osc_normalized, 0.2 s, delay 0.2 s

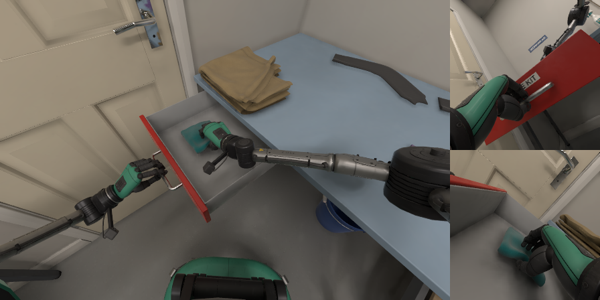R 568 96 705, 37 30 -88, 68 56 48, 31, tips 16 24 124, 21 70 125, 4 70 125, -12 70 122, -28 72 110. L 431 231 701, 58 -66 -47, -28 37 -88, 0, tips 15 -41 123, 21 -55 125, 3 -55 124, -13 -57 121, -28 -55 109. Base. Head 3 42. Camera 174 4 1205, 58 4 -81, 5 -100 -1

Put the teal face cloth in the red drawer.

[-0.078, -0.060, 0.028, -0.093, 0.112, -0.001, 0.08, 0.000, -0.006, 0.000, 0.000, 0.006, 0.000, 0.000, 0.000, 0.000, 0.000, 0.000, 0.000, 0.000, 0.000, 0.000, 0.000, 0.000, 0.000, 0.000, 0.000, 0.000, 1.00, 0.000, 0.000, 0.000, 0.002, -0.008, 0.006, 0.000, 0.000, 0.000, 0.000, 0.000, 0.000, 0.000, 0.000, 0.000, 0.000, 0.000, 0.000, 0.000, 0.000]
